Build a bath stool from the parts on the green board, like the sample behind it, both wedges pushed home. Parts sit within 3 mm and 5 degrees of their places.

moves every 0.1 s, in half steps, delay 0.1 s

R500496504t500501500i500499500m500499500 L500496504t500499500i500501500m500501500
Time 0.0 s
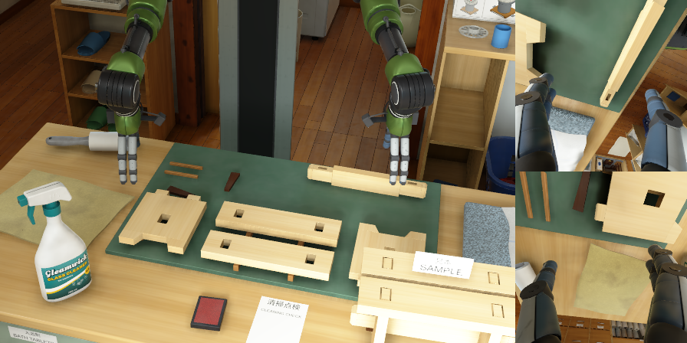C536 R430734583500600500502500400126t500425646i512574647m488574647e441649647 L583734586500600500498500600126t500575645i512426647m488426647e570648649

R499496502500502500500t500509500i500491500m500491500 L500498504499506502500t500491500i500509500m500509500
R499492497498506499500t500512500i500488500m500488500 L500498504497512501500t500488500i500512500m500512500
R497484489497514498500t500511500i500489500m500489500 L498500503494528501500t500489500i500511500m500511500
R497474479495522497500t500510499i500490499m500490499 L498498503493544503500t500489500i500511500m500511500
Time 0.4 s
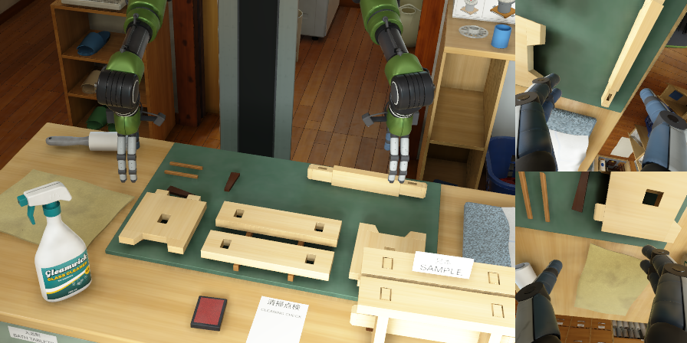C536 R430734582501600500499500400108t500436646i512562647m488562647e440648646 L583734586499600499504501600109t500564646i512438647m488438647e570650650

R493464470492532497500t500511500i500489500m500489500 L495496504490562505500t500489500i500511500m500511500
R491456461492540497500t500511500i500489500m500489500 L494492506490574505500t500489500i500511500m500511500
R492450457492546497500t500512500i500488500m500488500 L491486511488584504500t500489500i500511500m500511500
R491442454493550496500t500502500i500500499m500500499 L485478517489588503500t500489500i500511500m500511500
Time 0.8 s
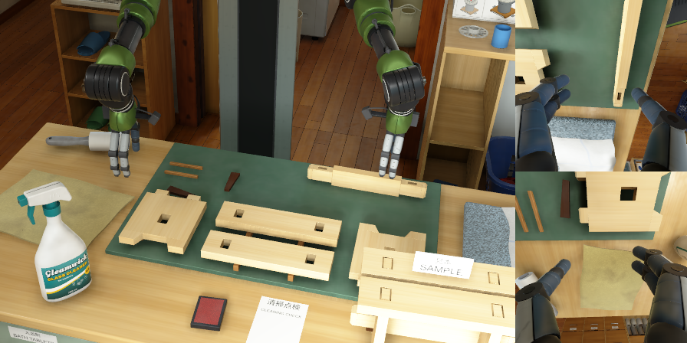C536 R429727575501600495478496403082t500450646i512549647m488549647e437643642 L582734586495600494543508590083t500551646i512450647m488450647e567657658

R491438454493552496500t500508500i500494500m500494500 L481470523488588500500t500489500i500511500m500511500
R490434456493554496500t500503500i500496500m500496500 L475460529488588500500t500489500i500511500m500511500
R490430456493554496500t500504500 L470448536488588500500t500489500i500512500m500512500
R488428459493554496500t500506499i500495500m500495500 L463436543488588500500t500496499i500504499m500504499
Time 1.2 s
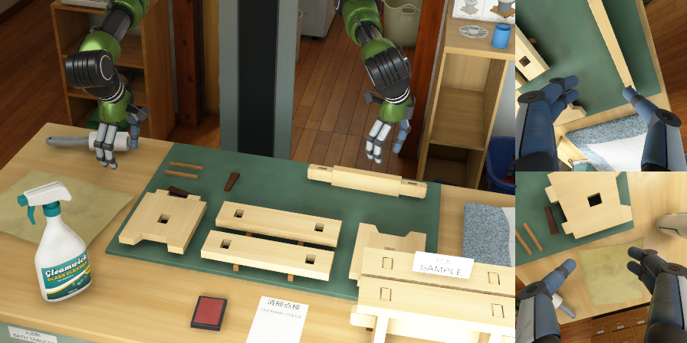C536 R427717566501600491449493414073t500455646i512544647m488544647e434638639 L577728590490599491582513556057t500537646i512464647m488464647e563667672

R489424460494554494500t500518498i500487499m500487499 L459426550487588499500t500486497i500511498m500511498
R490424463496554495500t500505500i500495500m500495500 L453418556486588500500t500496499i500503499m500503499
R490422468496552495500t500495500i500502500m500502500 L448412560485588502500t500487498i500510499m500510499
R490422470498550496500 L443406564485588505500t500503501i500499501m500499501
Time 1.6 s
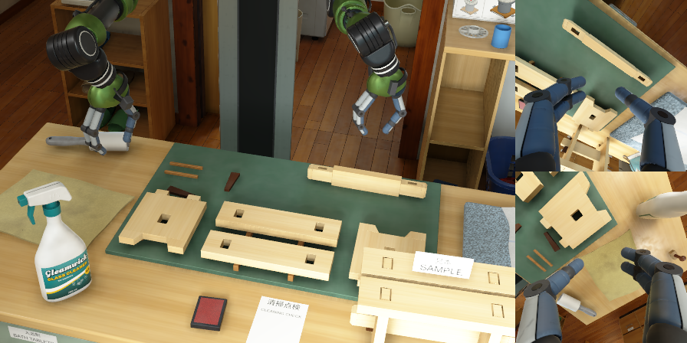C536 R425705559501599488424493435058t500462645i512538647m488538647e431636638 L570714598485598489599515507040t500528644i512471646m488471646e560674688

R492422476499548494500t500494500i500505500m500505500 L440404566486588508500i500498501m500498501
R492424479499546494500 L439402568485588509500
R492428486499544494500 L438406565485588509500
R492432490498540496500 L439408563485588509500
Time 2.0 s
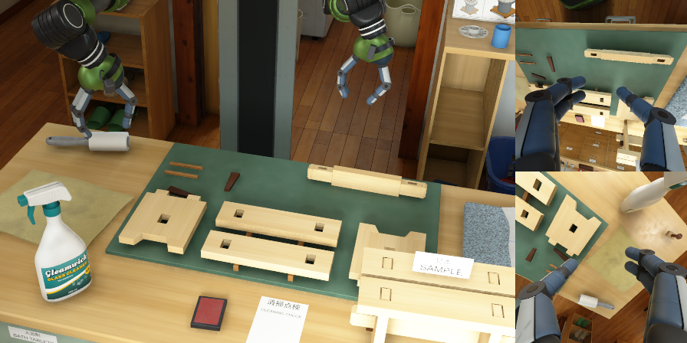C536 R424692555500599488409495458068t500457645i512542647m488542647e429636639 L559698609476597490588517456045t500531645i512470646m488470646e559677701

R494436494498538496500 L438412561483588508500
R494438494498536496500 L439416559483588508500
R495442497499534494500 L442420555481588507500
R496444500499532494500 L446426551480588506500
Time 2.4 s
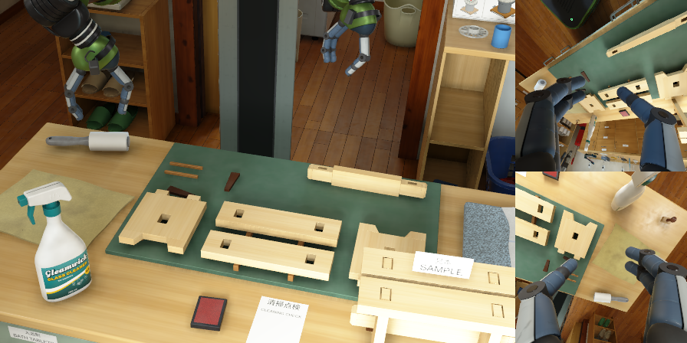C536 R422681553500599487402497479069t500457645i512542646m488542646e428637640 L548683619469595495554513417045t500532645i512469647m488469647e559678706

R496450502499528494500 L452432546481582504500
R497456505498524496500 L458440540481574504500
R497466505499518497500 L468454532485560502500
R498474503498514499500 L478468524489544503500
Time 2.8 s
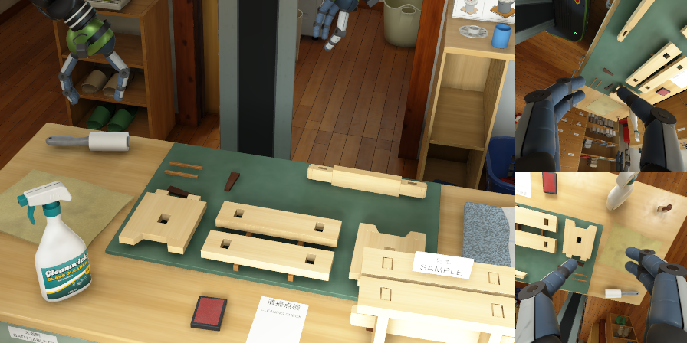C536 R422674553500599486400499494069t500457645i512542646m488542646e427639641 L540673625467594499512503401045t500532645i512469647m488469647e559678707

R499484502 L489480514493526503500
R501490503498504499500 L495490508496514502500
hold
hold
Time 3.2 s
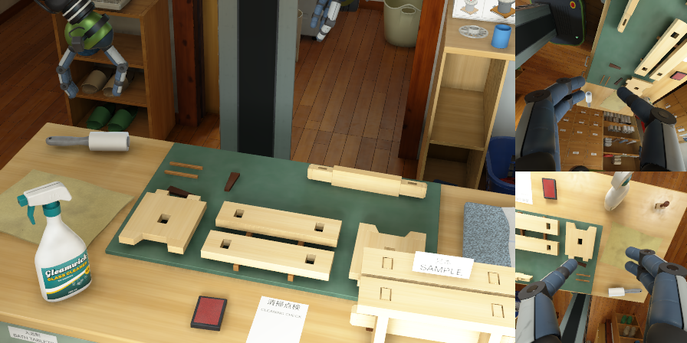C536 R421672553500599486400500498069t500457645i512542646m488542646e427639641 L539671627466594500500500400045t500532645i512469647m488469647e559678707

R501498503
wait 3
R502496504
R504496505 L502498504
hold
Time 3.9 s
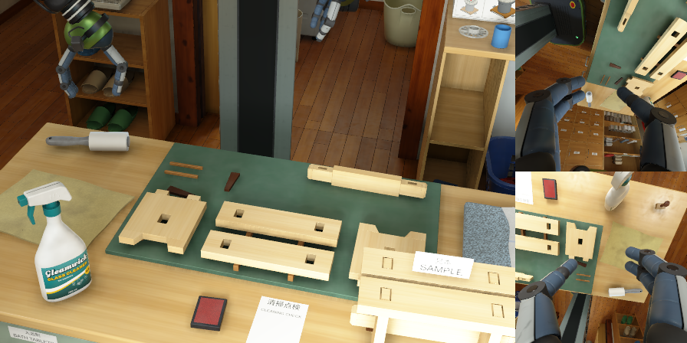C536 R421672553500599486400500498069t500457645i512542646m488542646e427639641 L539671627466594500500500400045t500532645i512469647m488469647e559678707

hold
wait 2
B501503498
B503512493
B506525485
